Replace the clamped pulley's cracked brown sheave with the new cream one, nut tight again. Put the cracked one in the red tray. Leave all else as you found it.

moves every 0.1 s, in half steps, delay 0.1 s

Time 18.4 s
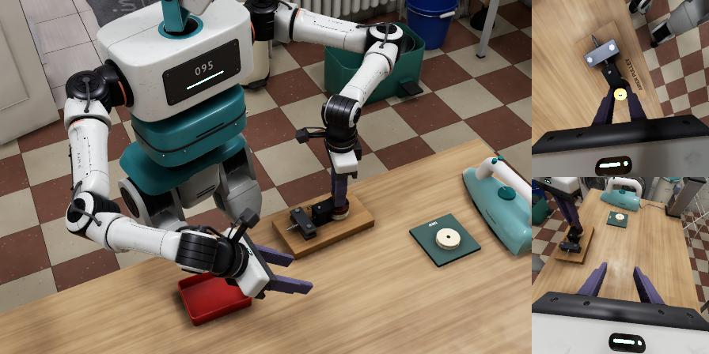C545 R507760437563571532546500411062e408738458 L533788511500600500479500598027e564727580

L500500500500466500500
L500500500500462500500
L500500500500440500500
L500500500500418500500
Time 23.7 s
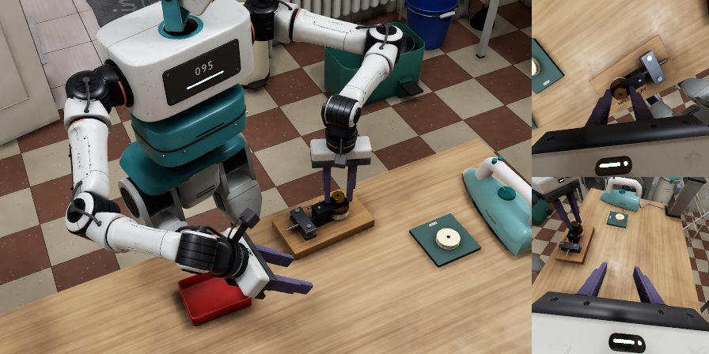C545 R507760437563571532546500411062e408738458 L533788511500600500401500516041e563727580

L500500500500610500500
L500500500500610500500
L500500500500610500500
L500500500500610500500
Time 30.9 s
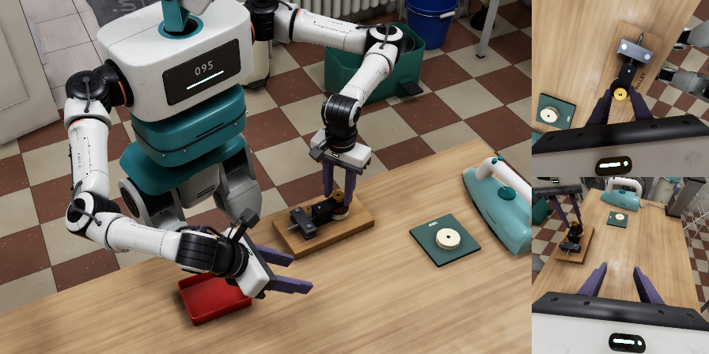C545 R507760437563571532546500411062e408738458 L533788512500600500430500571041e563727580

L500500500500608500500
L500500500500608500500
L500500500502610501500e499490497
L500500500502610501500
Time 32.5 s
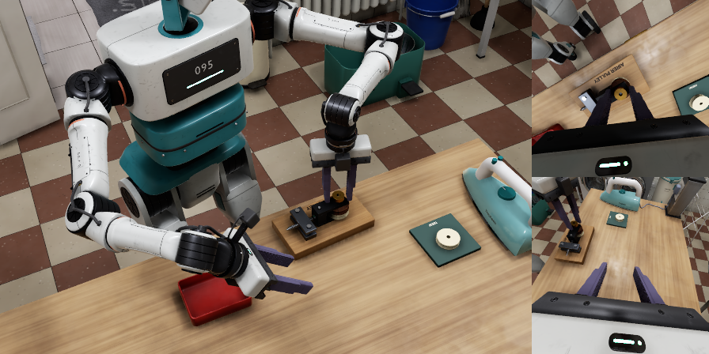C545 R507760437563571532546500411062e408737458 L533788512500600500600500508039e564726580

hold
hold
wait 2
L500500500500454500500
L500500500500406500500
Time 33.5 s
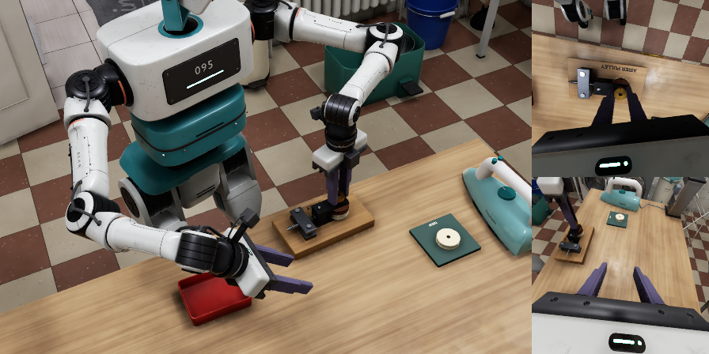C545 R507760437563571532546500411062e408737458 L533787512501600500566500575027e563727580

L500500500500392500500
L500500500500392500500
L500500500500390500500
L500500500500390500500
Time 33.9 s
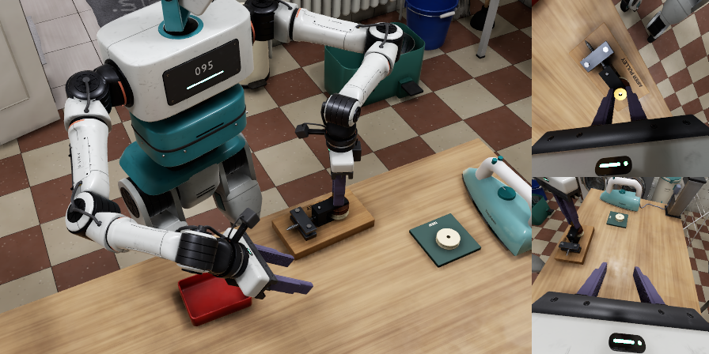C545 R507760437563571532546500411062e408738458 L533787511500600500479500598027e563727579

L500500500500390500500
L500500500498390499500
L500500500498390499500
L500500500500390500500e500498500
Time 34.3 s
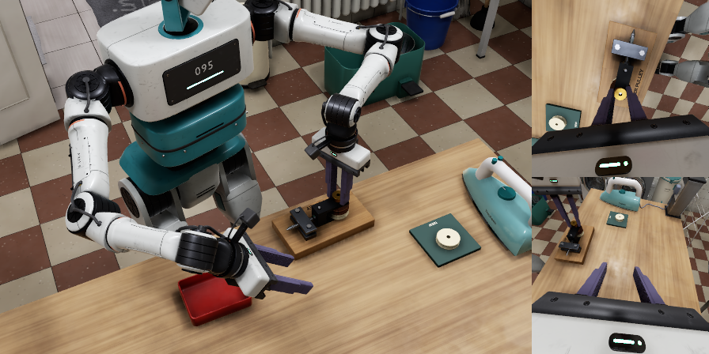C545 R507760437563571532546500411062e408738458 L533787511500600500414500550027e563728580

L500500500500390500500
L500500500498390499500
L500500500500390500500
L499500502500390500500
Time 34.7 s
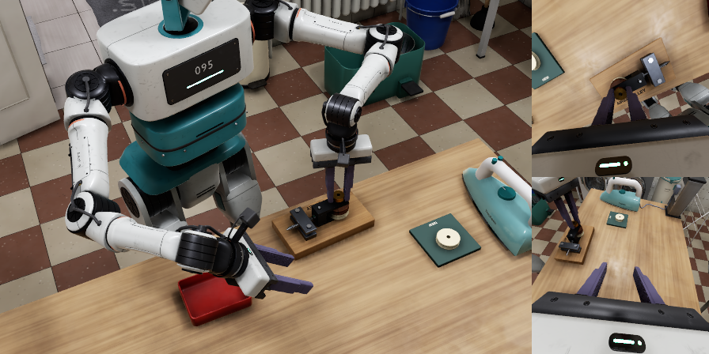C545 R507760437563571532546500411062e408737458 L533787511500600500402500479027e563728580

L499500502500390500500
L499500502500390500500
L499500502501390498500
L500500500500390500500e499496497
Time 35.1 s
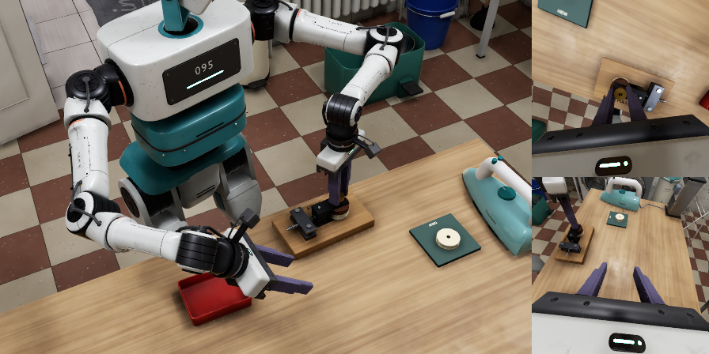C545 R507760437563571532546500411062e408737458 L533787511500600500459500409027e563729580

L500500500500390500500
L500500500500390500500
L498500499500390500500
L498500499500398500514
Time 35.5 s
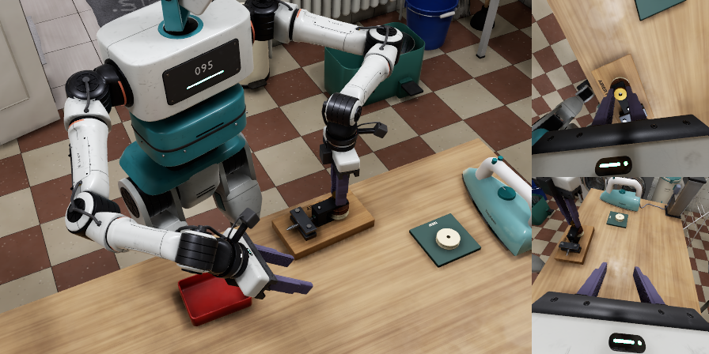C545 R507760437563571532546500411062e408738458 L533787512500600500540500408027e563729580

L498500499500436500500
hold
hold
hold
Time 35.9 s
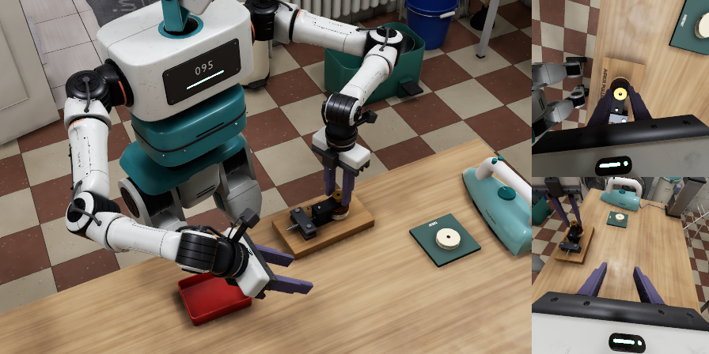C545 R507760437563571532546500411062e408738458 L533787511500600500572500430041e563729580

hold
L502500501500546500500
L502500501500592500500
L500500500500608500500
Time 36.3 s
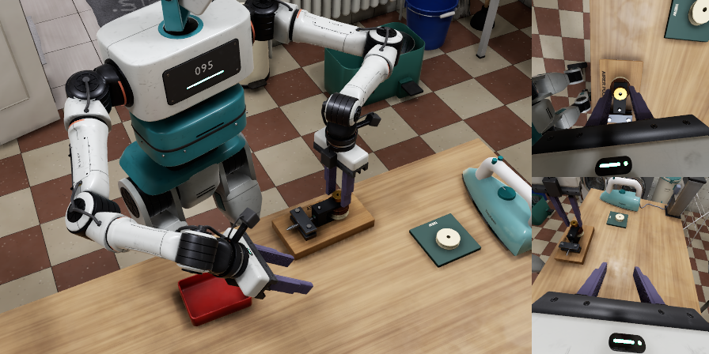C545 R507760437563571532546500411062e408738458 L533787512500600500553500415041e563729580

L500500500500610500500
L500500500500610500500
L500500500500610500500
L500500500500610500500
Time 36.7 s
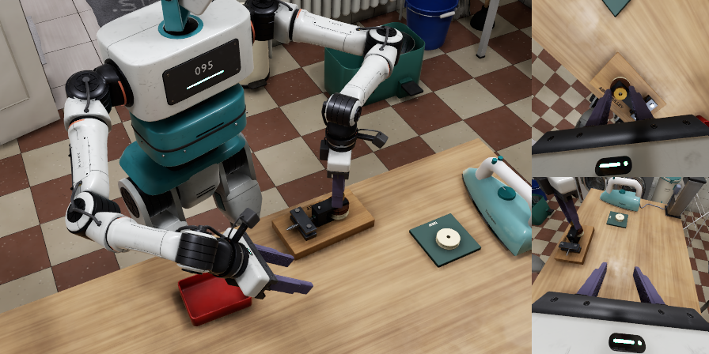C545 R507760437563571532546500411062e408738458 L533787512500600500473500404041e563729580

L500500500500610500500
L500500500500610500500
L500500500500610500500e502490504
L500500500500610500500
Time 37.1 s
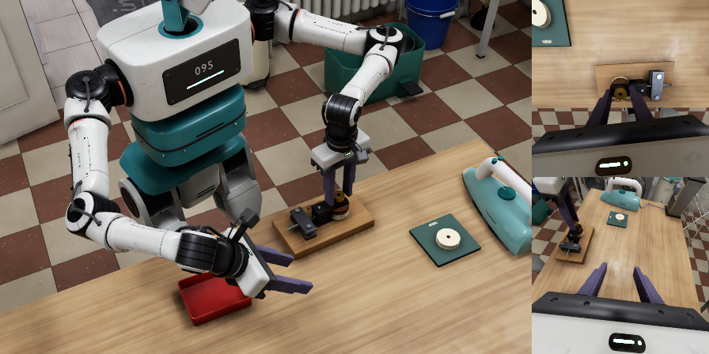C545 R507760437563571532546500411062e408738458 L533787512500600500406500465041e563728580

L500500500500610500500
L498500499500610500500
L500500500500608500500
L500500500500608500500
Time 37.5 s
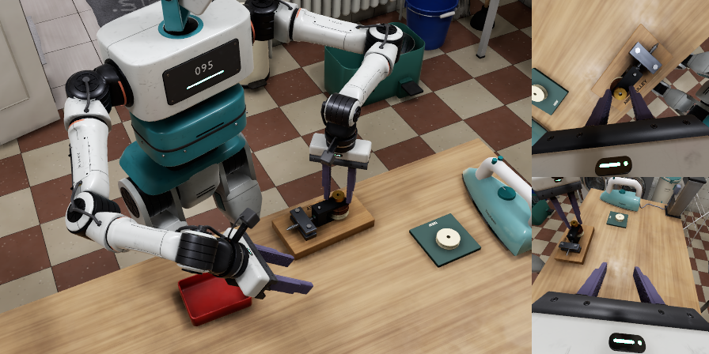C545 R507760437563571532546500411062e408738458 L533787512501600500411500546041e563727580

L500500500500610500500
L500500500500610500500
L500500500502610501500
L500500500502610501500
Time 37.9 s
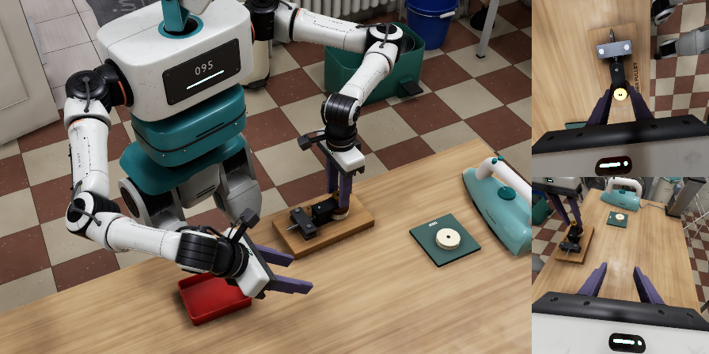C545 R507760437563571532546500411062e408738458 L533787512500600500475500597041e563727580

L500500500500610500500
L500500500500610500500
L502500501500610500500
L500500500500610500500
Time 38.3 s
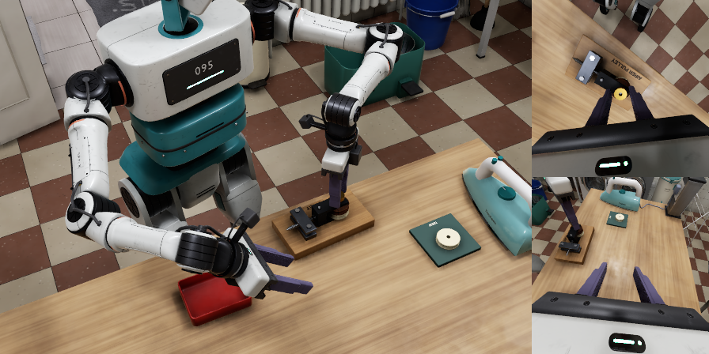C545 R507760437563571532546500411062e408738458 L533787512500600500555500583041e564727580

L500500500500610500500e499490497
L500500500500610500500
L500500500500602500500
L500500500500562500500
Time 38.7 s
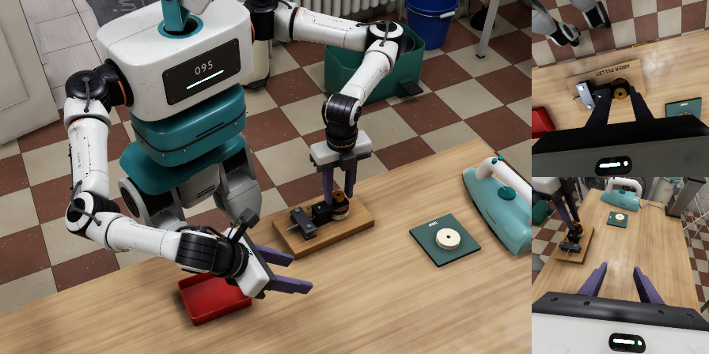C545 R507760437563571532546500411062e408738458 L533787512500600500597500526041e564725580

L500500500500522500500
hold
L500500500500500500460
hold
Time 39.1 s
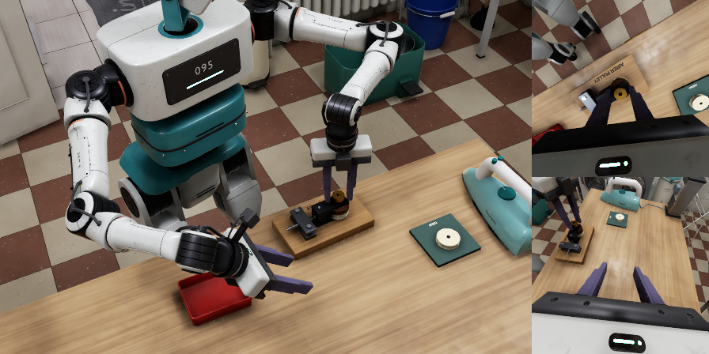C545 R507760437563571532546500411062e408738458 L533787512500600500600500507041e564725580

hold
hold
hold
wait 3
L500500500500452500500
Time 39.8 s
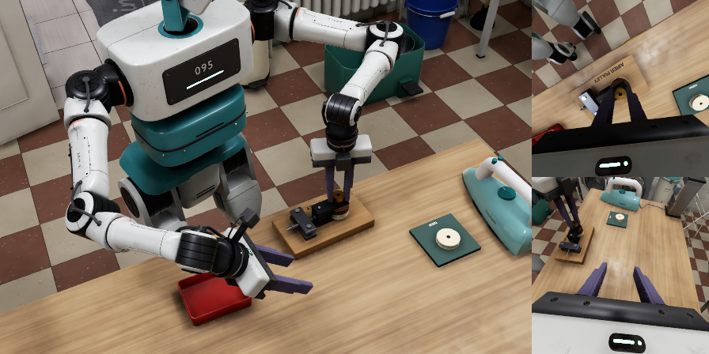C545 R507760437563571532546500411062e408738458 L533787512500600500600500507027e564725580

L500500500500406500500
L500500500500392500500
L500500500500392500500
L500500500500390500500
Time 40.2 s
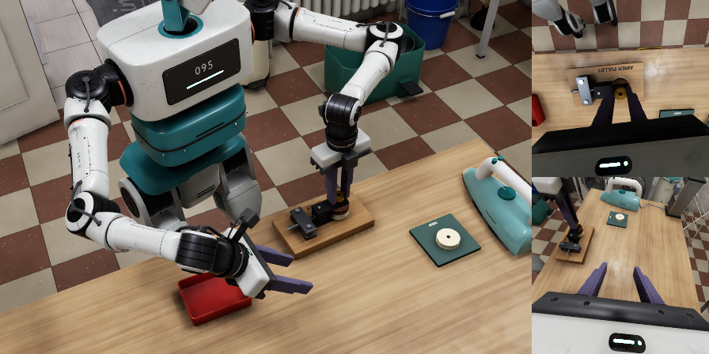C545 R507760437563571532546500411062e408738458 L533787512500600500574500567027e564726580

L500500500500390500500
L500500500500390500500
L500500500500390500500e500496500
L500500500500390500500
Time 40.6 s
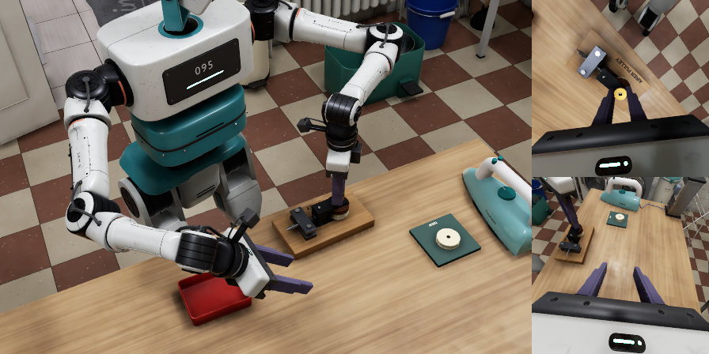C545 R507760437563571532546500411062e408737458 L533787512500600500500500600027e564726580

L500500500500390500500
L500500500500390500500
L500500500500390500500
L500500500500390500500
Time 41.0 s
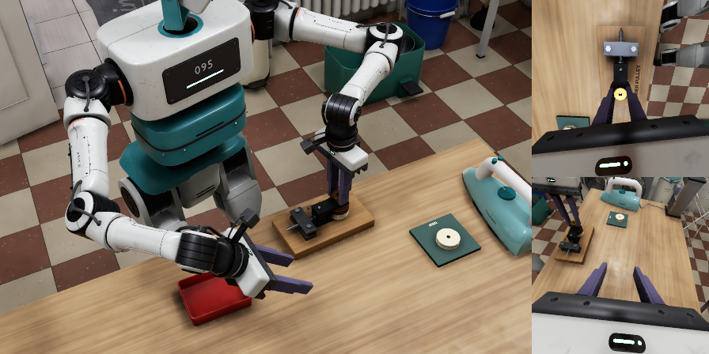C545 R507760437563571532546500411062e408737458 L533787511500600500426500567027e563727580

L500500500500390500500
L500500500500390500500
L500500500500390500500
L500500500500390500500e499496497
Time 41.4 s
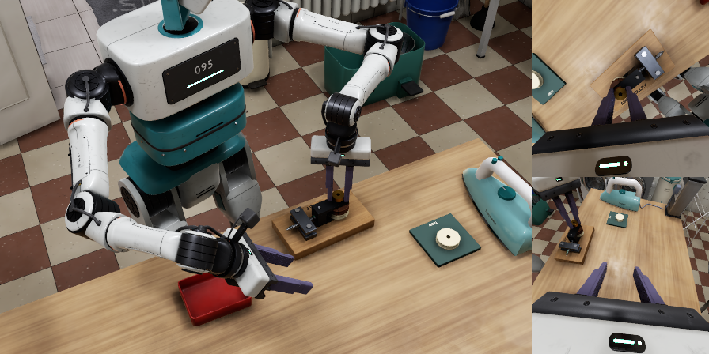C545 R507760437563571532546500411062e408737458 L533787511500600500401500490027e563728580

L500500500500390500500
L500500500500390500500
L500500500500390500500
L500500500500390500500
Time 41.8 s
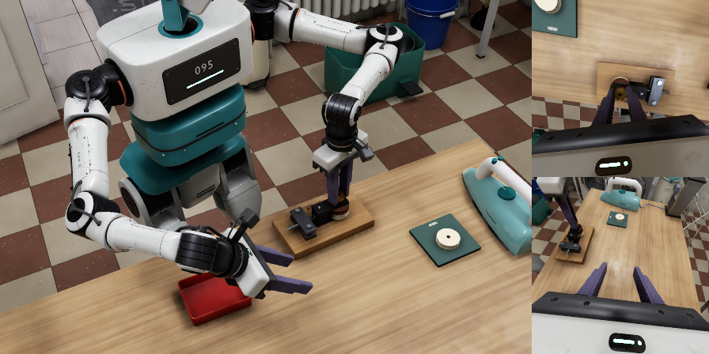C545 R507760437563571532546500411062e408737458 L533787511500600500441500419027e563728580

L500500500500390500500
L500500500500390500500
L500500500500390500500
L500500500500390500500
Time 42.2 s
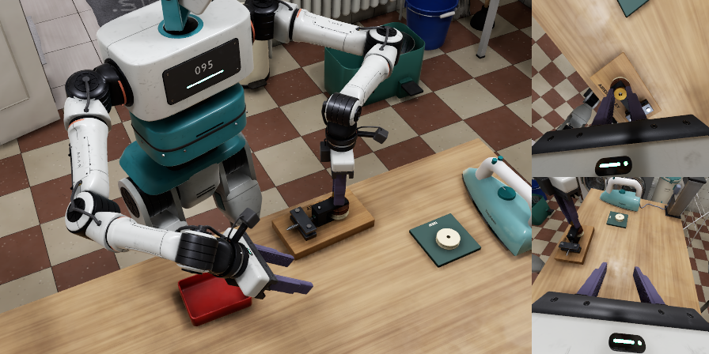C545 R507760437563571532546500411062e408737458 L533787512500600500520500402027e563729580

L500500500500398500514e499496497
L500500500500436500500
hold
hold
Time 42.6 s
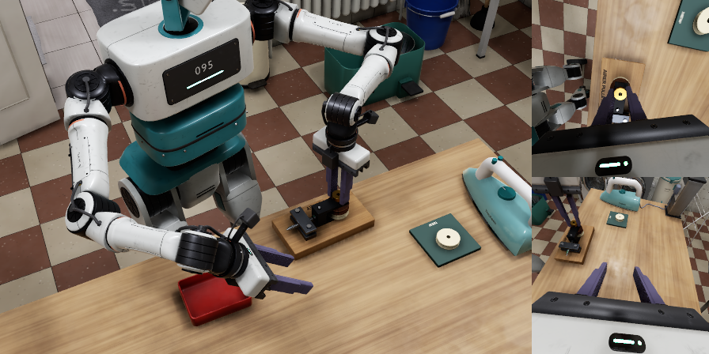C545 R507760437563571532546500411062e408738458 L533787512500600500571500429033e563729580

L500500500500500500500
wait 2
L500500500500546500500
L500500500500594500500
L500500500500610500500
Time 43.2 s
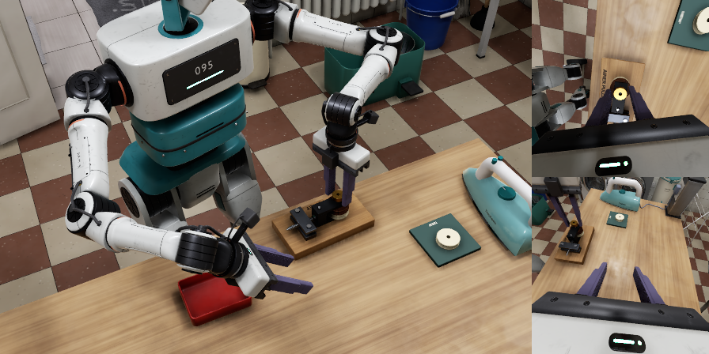C545 R507760437563571532546500411062e408738458 L533787511500600500553500415041e563729580

L500500500500610500500
L500500500500610500500
L500500500500610500500
L500500500500608500500
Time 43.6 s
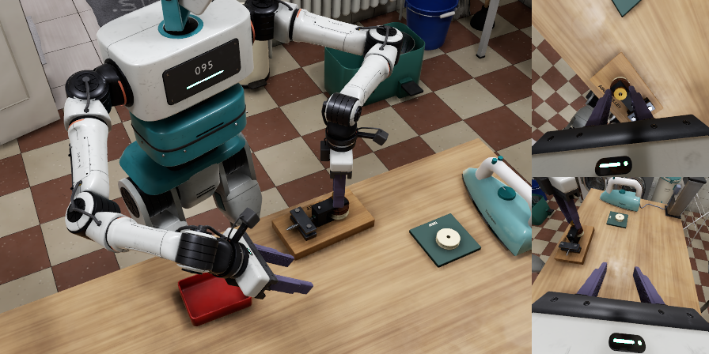C545 R507760437563571532546500411062e408738458 L533787512500600500473500404041e563728580

L500500500500608500500
L500500500500610500500
L500500500500610500500
L500500500500610500500
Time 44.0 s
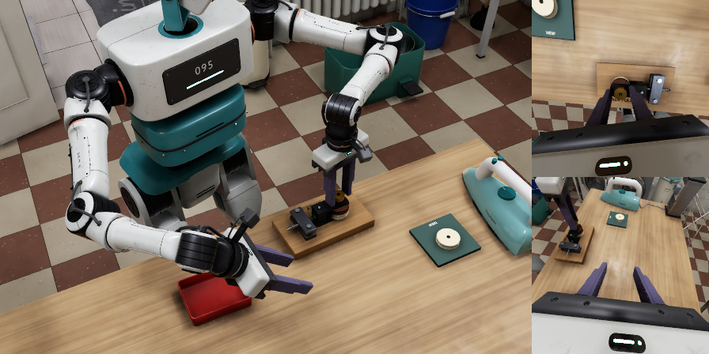C545 R507760437563571532546500411062e408738458 L533787512500600500416500446041e563728580

L500500500500610500500
L500500500500610500500
L500500500500610500500e502490504
L500500500500610500500
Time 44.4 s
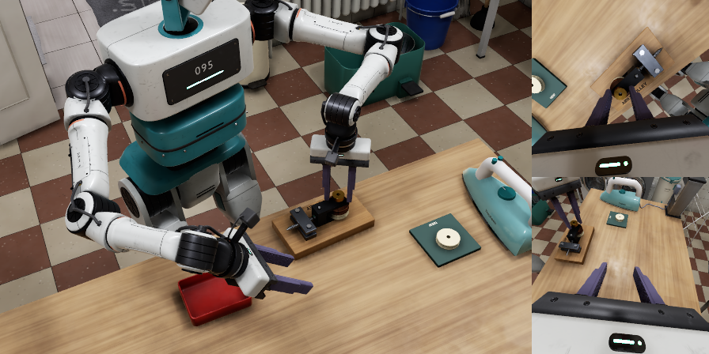C545 R507760437563571532546500411062e408738458 L533787512501600500404501527041e563728580

L500498500502610501500
L500500500502610501500
L500500500500610500500
L500500500500608500500
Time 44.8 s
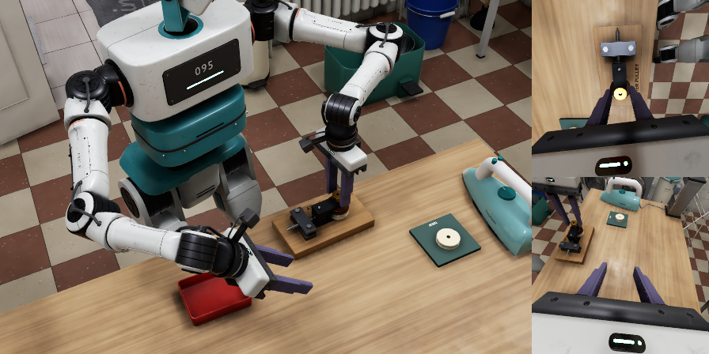C545 R507760437563571532546500411062e408738458 L533787511500600500465500594041e563726580

L500500500500608500500
L500500500500610500500
L500500500500610500500
L500500500500610500500
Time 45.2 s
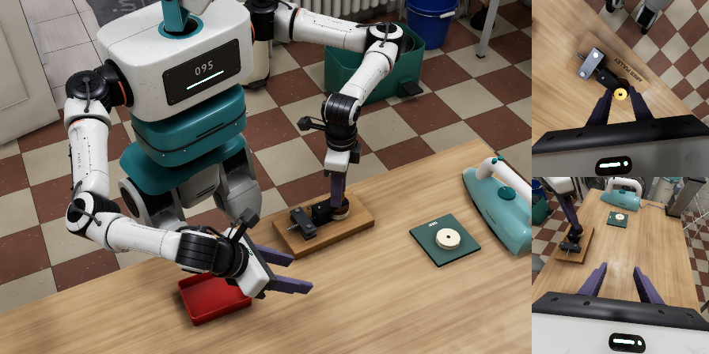C545 R507760437563571532546500411062e408738458 L533787512500600500546500589041e564726580

L500500500500610500500
L500500500500610500500
L500500500500602500500
L500500500500564500500
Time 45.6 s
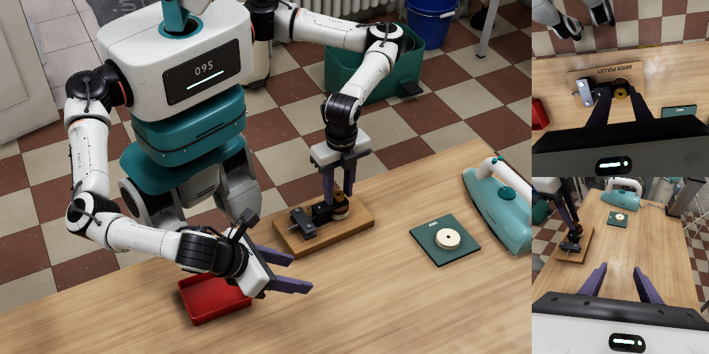C545 R507760437563571532546500411062e408738458 L533787512500600500597500526041e564726580

hold
hold
L500500500501500498460
hold
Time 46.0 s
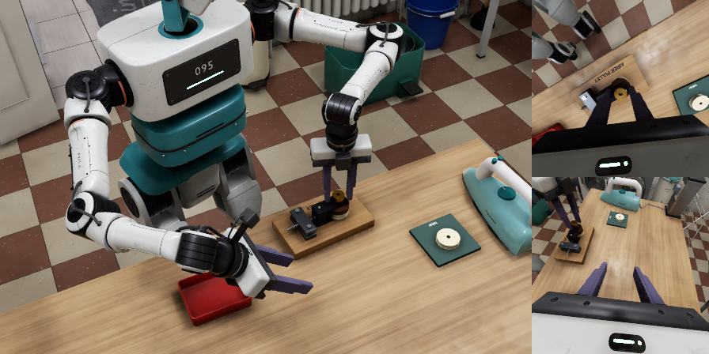C545 R507760437563571532546500411062e408738458 L533787512500600500600500508041e564726580

hold
hold
L500500500
hold
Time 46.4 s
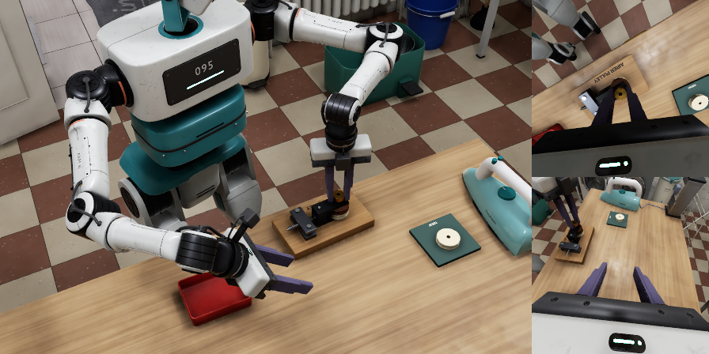C545 R507760437563571532546500411062e408738458 L533787512501600500600499508027e563726580

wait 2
L500500500500454500500e500496500
L500500500500406500500
L500500500500390500500
L500500500499390502500
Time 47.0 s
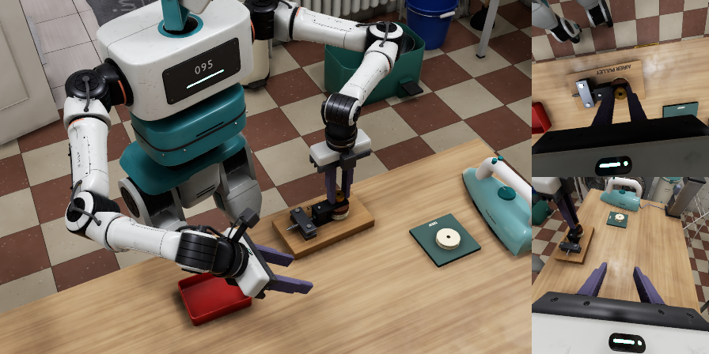C545 R507760437563571532546500411062e408737458 L533787512500600500581499559027e563726580

L500500500500390500500
L500500500500390500500e499496497
L500500500498390499500
L500500500500390500500
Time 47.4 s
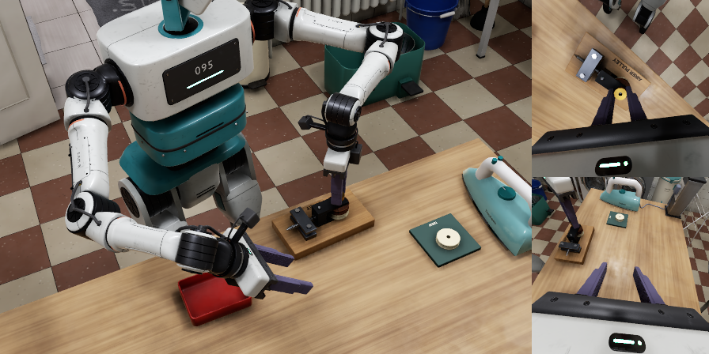C545 R507760437563571532546500411062e408738458 L533787512500600500510500599027e563726580

L500500500500390500500
L500500500498390499500
L500500500500390500500
L500500500500392500500
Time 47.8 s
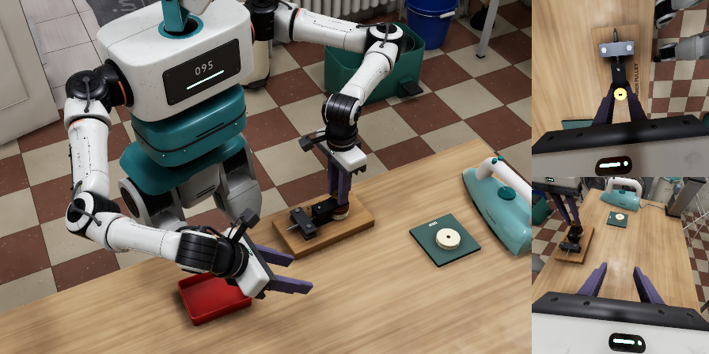C545 R507760437563571532546500411062e408738458 L533787511500600500433500574027e563727580

L500500500498392499500
L500500500500390500500
L500500500500390500500
L500500500500390500500e500496500
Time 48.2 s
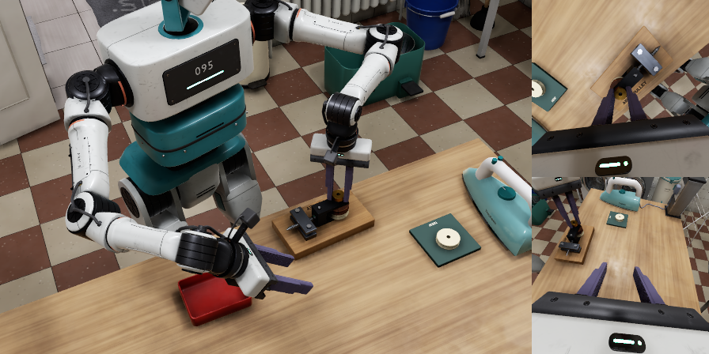C545 R507760437563571532546500411062e408738458 L533787511500600500400500501027e563728580

L500500500500390500500
L500500500501390498500
L500500500500390500500
L500500500500390500500
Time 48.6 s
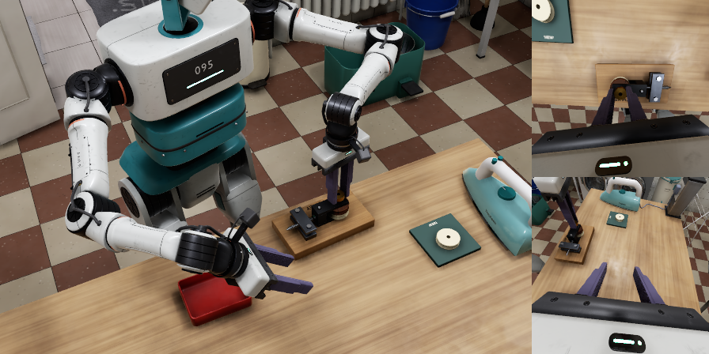C545 R507760437563571532546500411062e408737458 L533787511500600500433500426027e563728580

L500500500501390498500
L500498500500390500500
L500498500500390500500
L500496500500390500500
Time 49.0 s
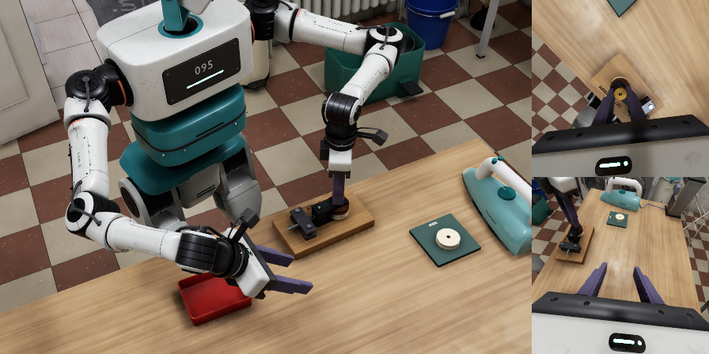C545 R507760437563571532546500411062e408737458 L533787511500600500510500400027e563729580

L500496500500390500500
L500496500500398500500e499494497
L500498500500436500500
L500500500500478500500
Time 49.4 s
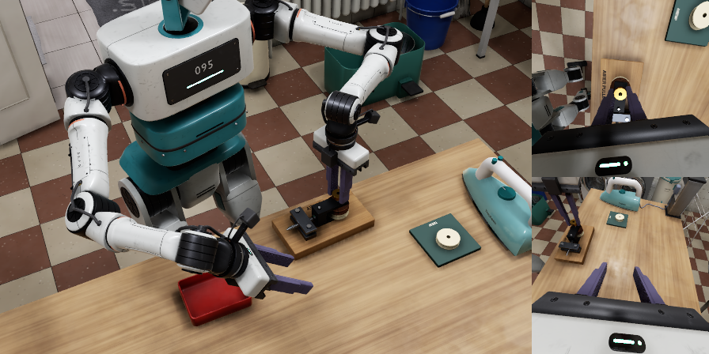C545 R507760437563571532546500411062e408737458 L533786511500600500571500429027e563728580

hold
hold
R505508524500500500496 L502476501500516500500
R513514549 L508456502500532500500
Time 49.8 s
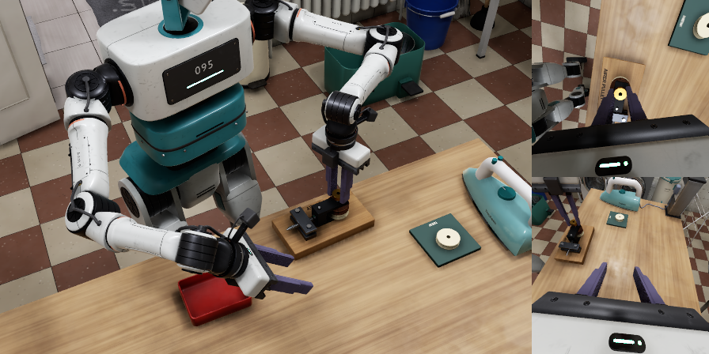C545 R508761439563571532546500411062e407738458 L533784512500600500568500427027e563727580

R515518565 L536460510500538500500
R519520571 L567480516500538500500
R521522575 L586494520500538500500
R520520577 L594504522500538500500
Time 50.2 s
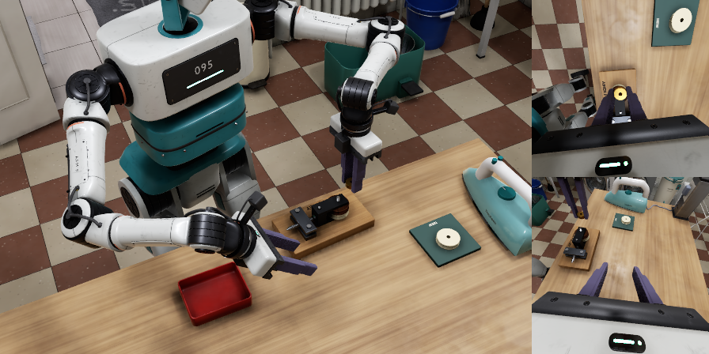C545 R512765454563571532546500411058e404744459 L546779515500600500545500411027e566725586

R518522576 L594508522500538500500
R518522576 L589512522501538498500
R518520576 L577530519499540497500
R518522576 L561552515499540497500
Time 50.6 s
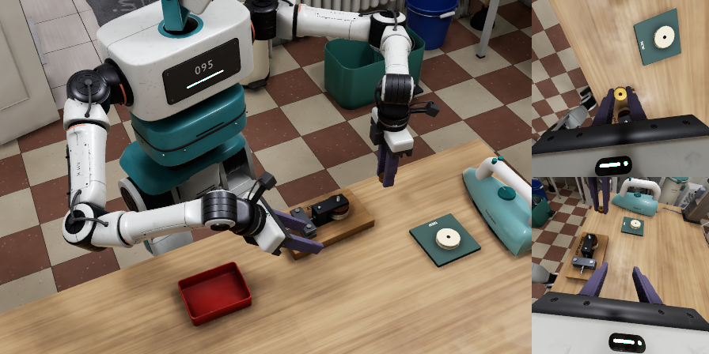C545 R515770471563571532546500411058e404749461 L565782520500600500517500401027e567726594

R520522577 L536568510500538500500
R518522576e516524512 L515576502500536500500
R518520576e521524512 L504578500499522497500
R518522576 L500570500
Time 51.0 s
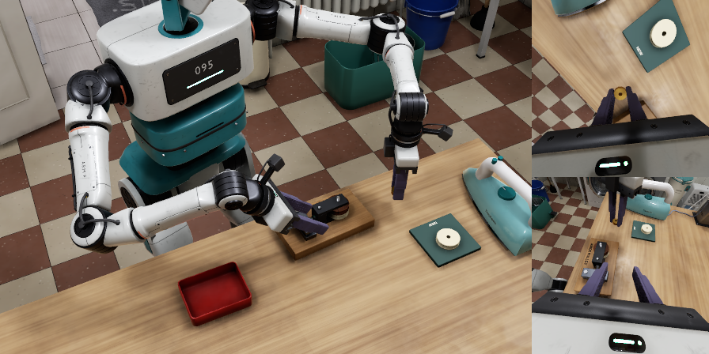C545 R519775488563571532546500411058e407754463 L570799521500600500493500400027e567732596

R519522574500500500500 L499552502
R519520571 L500534500499500502531
R515518565 L500516500
R512514551
